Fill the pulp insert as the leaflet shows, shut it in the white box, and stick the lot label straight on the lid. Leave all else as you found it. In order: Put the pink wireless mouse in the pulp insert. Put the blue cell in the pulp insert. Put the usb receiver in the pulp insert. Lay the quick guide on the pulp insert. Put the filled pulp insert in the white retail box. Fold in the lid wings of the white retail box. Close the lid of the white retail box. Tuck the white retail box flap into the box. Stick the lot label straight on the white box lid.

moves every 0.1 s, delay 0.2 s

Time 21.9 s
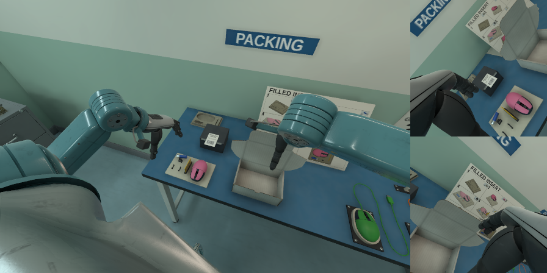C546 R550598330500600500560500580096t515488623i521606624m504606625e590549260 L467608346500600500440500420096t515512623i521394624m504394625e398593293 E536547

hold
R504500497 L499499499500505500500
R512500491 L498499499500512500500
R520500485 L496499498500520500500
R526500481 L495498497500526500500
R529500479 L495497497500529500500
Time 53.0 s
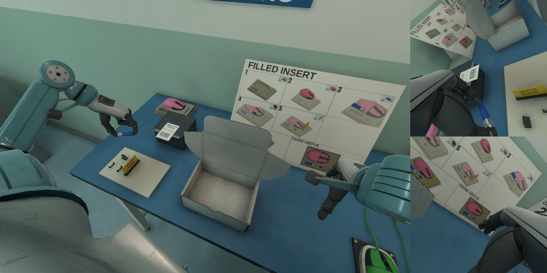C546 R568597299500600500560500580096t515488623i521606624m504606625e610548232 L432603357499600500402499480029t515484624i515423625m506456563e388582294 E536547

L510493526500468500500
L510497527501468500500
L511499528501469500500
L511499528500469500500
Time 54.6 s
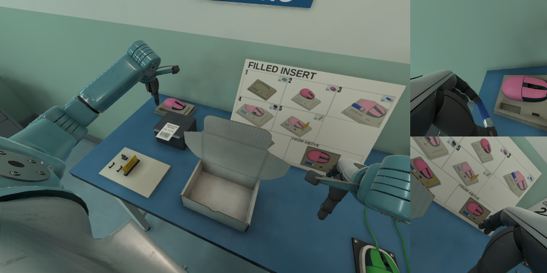C546 R568597299500600500560500580096t515488623i521606624m504606625e610548232 L448602402501600500550499413030t515484624i515423625m506455563e414575328 E536547

L505526512500471501500
L504522509500476500500
L503515506500484500500
L501508502
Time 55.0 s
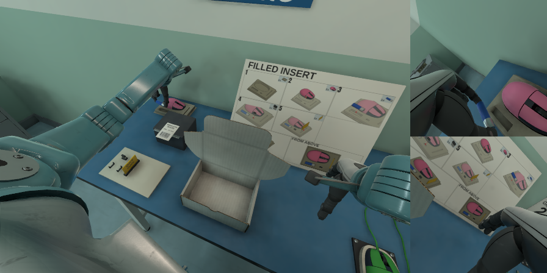C546 R568597299500600500560500580096t515488623i521606624m504606625e610548232 L451612409500600500583500444030t515484624i515423625m506455563e433578333 E536547

hold
hold
hold
L500504500501500502500
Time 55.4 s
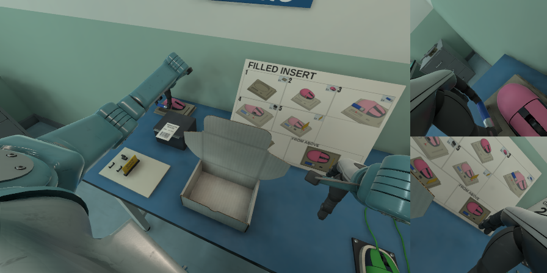C546 R568597299500600500560500580096t515488623i521606624m504606625e610548232 L452616410500600500590500456030t515484624i515423625m506455563e439577335 E536547

L500507500502501503500
L501509499501502503500
L501508499501501502500
L500506500
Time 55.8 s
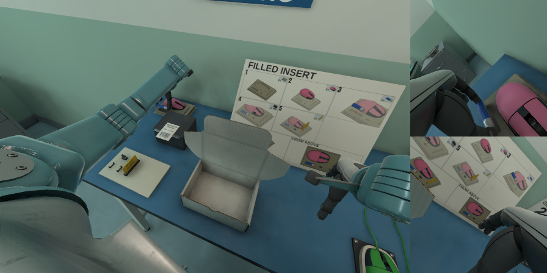C546 R568597299500600500560500580096t515488623i521606624m504606625e610548232 L451617410498600502589503455030t515484624i515423625m506455563e439578334 E536547

L500502500500500501500
hold
hold
Lt501494500i500506500
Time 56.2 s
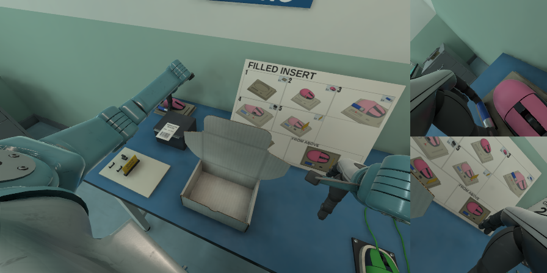C546 R568597299500600500560500580096t515488623i521606624m504606625e610548233 L452620410496600502589505455030t515484624i515423625m506455563e440579334 E536547

Lt500498500i500502500
Lt500501500i500499500
Lt500502500
Lt500502500i500499500
L500501500t500503500i500498500
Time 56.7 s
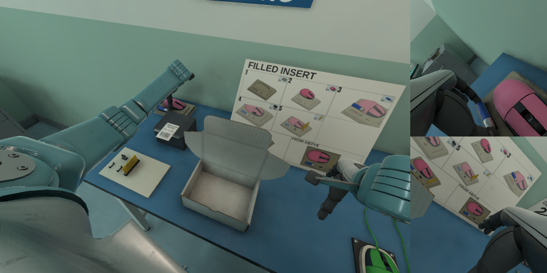C546 R568597299500600500560500580096t515488623i521606624m504606625e610548232 L452619410496600502589505455031t515484624i515422625m506455563e440579334 E536547

Lt500505500i501496500
Lt500506500
Lt500506500i500498500
Lt500506500
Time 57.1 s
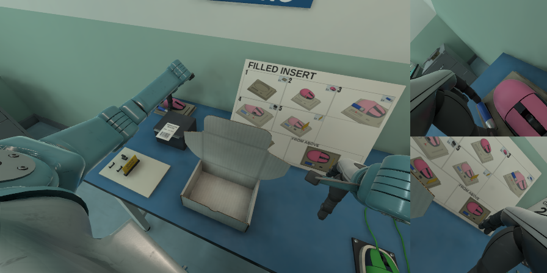C546 R568597299500600500560500580096t515488623i521606624m504606625e610548233 L452619410496600502589505455034t515486624i516419625m506455563e440579334 E536547

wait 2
L500500500
L500496500
L500491500
L500485501t500498500m500501504
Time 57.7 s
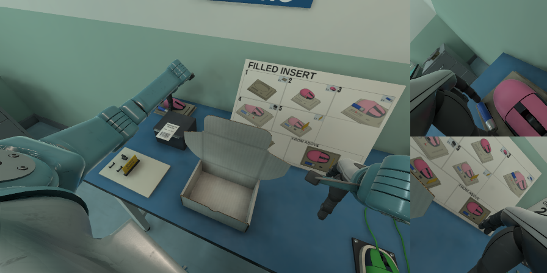C546 R568597299500600500560500580096t515488623i521606624m504606625e610548232 L452619410496600502589505454040t515491624i515418625m506455563e440579334 E536547

L500483500t500497500m500502507
L500486500m500501508
L500491500m500500506
L500496500m500499504
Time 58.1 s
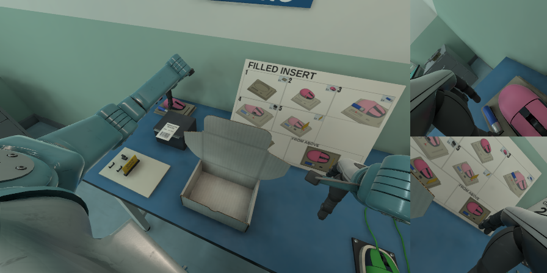C546 R568597299500600500560500580096t515488623i521606624m504606625e610548232 L452613410495600502589505454038t515490624i515418625m506457568e439577335 E536547

Lm500500503
L500500500m500500502
hold
L500501500
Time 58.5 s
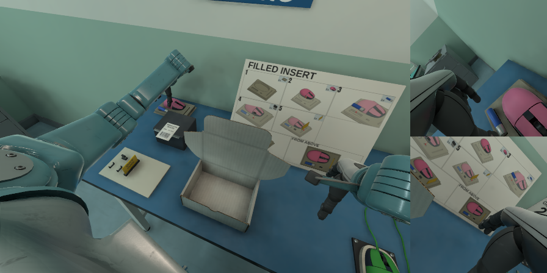C546 R568597299500600500560500580096t515488623i521606624m504606625e610548232 L452612410495600502589505454037t515490624i515418625m506457574e439577335 E536547

L500507499
L501513498
L501515499
L500513500
L499511500
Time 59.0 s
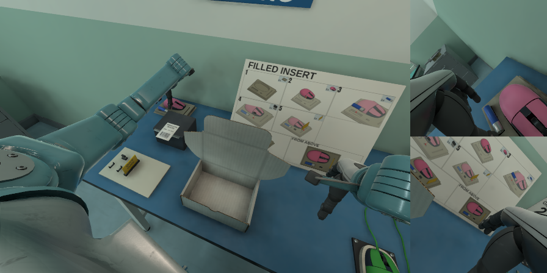C546 R568597299500600500560500580096t515488623i521606624m504606625e610548232 L452615410495600502589505454037t515490624i515418625m506457574e439578335 E536547

L500508500
L501505499
L502503499
L502502499
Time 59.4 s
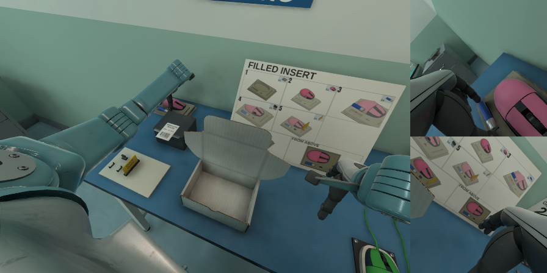C546 R568597299500600500560500580096t515488623i521606624m504606625e610548232 L452619410495600502589505455037t515490624i515418625m506457574e440579334 E536547

L503502499
hold
L502502499
L502503499t500503501
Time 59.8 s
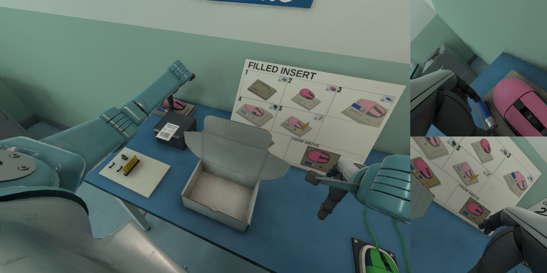C546 R568597299500600500560500580096t515488623i521606624m504606625e610548233 L452620409496600502589505455035t515487624i515418625m506457574e440580334 E536547

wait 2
Lt500505500
hold
Lt500506500
hold
L500501500499500498500t500506500
L499499501497500495500t500506500
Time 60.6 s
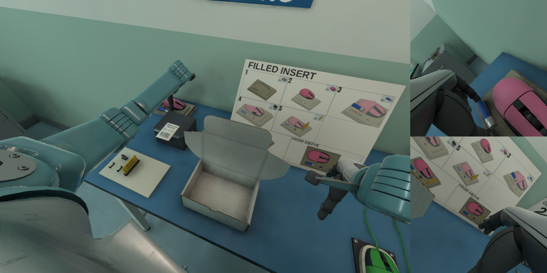C546 R568597299500600500560500580096t515488623i521606624m504606625e610548233 L453619409496600502589505455035t515487625i515418625m506457574e440580334 E536547

L498496502497500493500
L497493502497501493500t500499500
L497491501498500495500t500497500
L497490501498500497500
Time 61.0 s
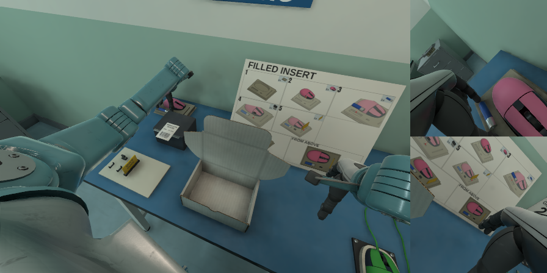C546 R567597299500600500560500580096t515488623i521606624m504606625e610548232 L452619409502600499589497455041t515493625i515418625m506457574e439579334 E536547

L499493501499500498500t500498500
L500498500
hold
hold
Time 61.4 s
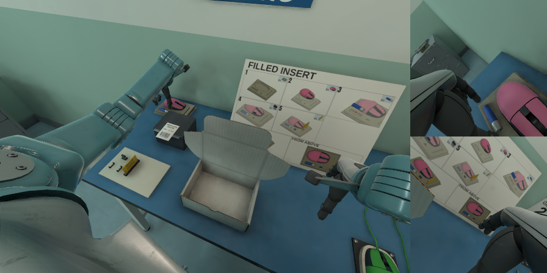C546 R568597299500600500560500580096t515488623i521606624m504606625e610548232 L452615410508600496589491454038t515490625i515418625m506457574e438577335 E536547

L498487496500503500500t500498500i500503500
L496475490500507500500t500493500i500508500
L491474477501516501500t500489500i500512500e461502489
L487480464501525501500t500489500i500512500
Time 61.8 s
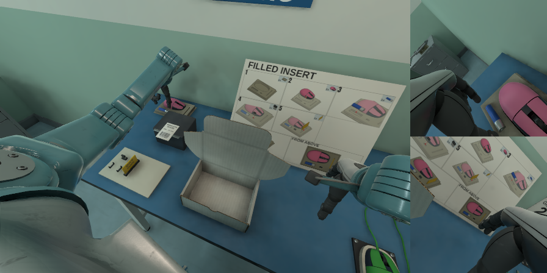C546 R567597299500600500560500580096t515488623i521606624m504606625e610548232 L451612409508600496587491452036t515489625i515419625m506457574e437577335 E536547

L483488456500530501500t500490500i500507500
L482494454500531501500t500492500i500505500
L484497455501530501500t500496500i500504500e444498461
L486498456501528500500t500499500i500502500e455501458
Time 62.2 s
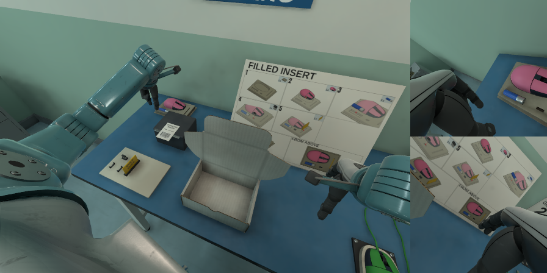C546 R568597299500600500560500580096t515488623i521606624m504606625e610548232 L445605393505600496564494423017t515476625i516431626m506457574e416579327 E536547

L486500456500528500500t501493498i501509498m500500499e463506453
L484501455500528501500t500498500i499500500m500499500e471512447
L483502454501529501500i499499500m500500501
L482504454501530500500m500500501
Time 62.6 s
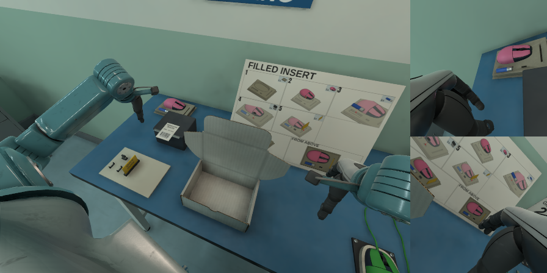C546 R568597299500600500560500580096t515488623i521606624m504606625e610548232 L439604374502600497526496404008t516471624i516438625m506457574e395580308 E536547

L482510456501530500500
L484517459501530501500
L487521466501526501500
L490521475501521500500
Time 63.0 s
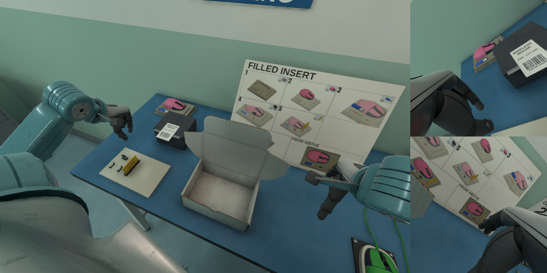C546 R568597299500600500560500580096t515488623i521606624m504606625e610548232 L431608353500600499477499403011t515472625i515435625m506456575e387587275 E536547

L494515485500513500500
L498507494500505500500
hold
hold
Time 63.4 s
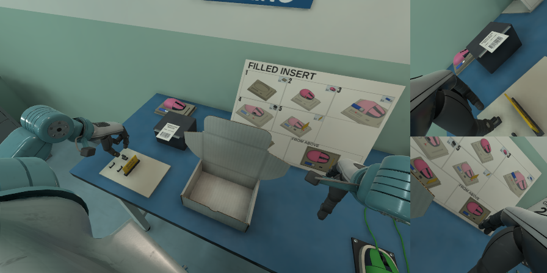C546 R568597299500600500560500580096t515488623i521606624m504606625e610548232 L428614346500600500457500410011t515472625i515435625m506456575e387587263 E536547

L500501500
L499507500
L499513501
L500515500
L500513500
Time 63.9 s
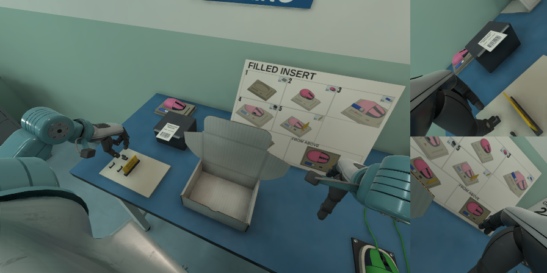C546 R568597299500600500560500580096t515488623i521606624m504606625e610548232 L428616346500600500457500410011t515472625i515435625m506456575e387587262 E536547

L500508500
hold
hold
hold
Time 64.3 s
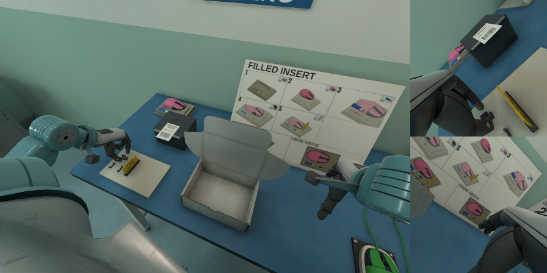C546 R568597299500600500560500580096t515488623i521606624m504606625e610548232 L428621346500600500457500410011t515472625i515435625m506456575e389589261 E536547

Lt500493499i501504500
hold
Lt500494500i500504500
Lt500497500i500504500
Lt500497500i500504500
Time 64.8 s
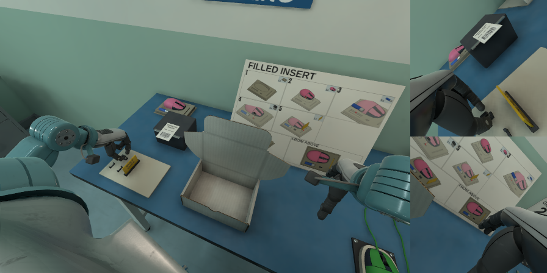C546 R568597299500600500560500580096t515488623i521606624m504606625e610548232 L428621346500600500457500410004t515466624i516438625m506457575e389589261 E536547

Lt500496500i501505500
Lt500496500i501505500
Lt499496500i500505500
Lt500498499i500502499
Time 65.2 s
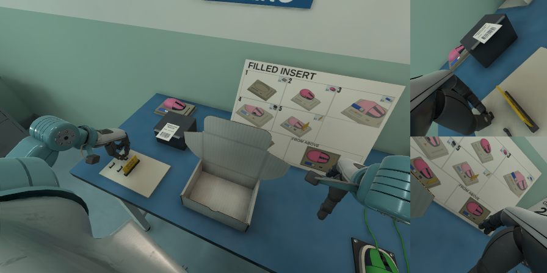C546 R568597299500600500560500580096t515488623i521606624m504606625e610548232 L428621346500600500457500410000t515463624i516443626m506457575e389589261 E536547

Lt501494498i501506498m500500498
Lt501490496i501509496m500500497
Li501509496m500500497
Lt501490496i502510496m500500497
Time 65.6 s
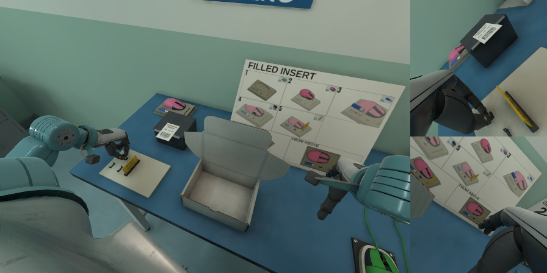C546 R568597299500600500560500580096t515488623i521606624m504606625e610548232 L428621346500600500457500410000t515462624i516444626m506456574e389589261 E536547

Lt501490497m500500497
Lm500500497
Lm500500497
hold
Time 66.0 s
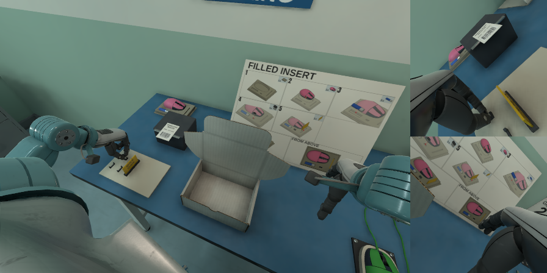C546 R568597299500600500560500580096t515488623i521606624m504606625e610548232 L428621346500600500457500410000t515461624i517445625m506456570e389589261 E536547

L501494500m500500497
L501482501
L502476510501500498500m500500497
L506480526502500496500
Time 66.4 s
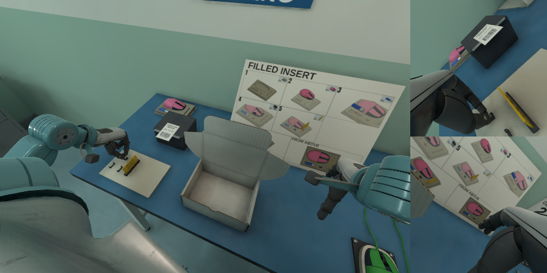C546 R568597299500600500560500580096t515488623i521606624m504606625e610548232 L428617346500600500457500410000t515461624i517445625m506456566e388588262 E536547

L510487541503500494500
L513493550504500493500m500499498
L513496553505500492500
L513497554506500492500
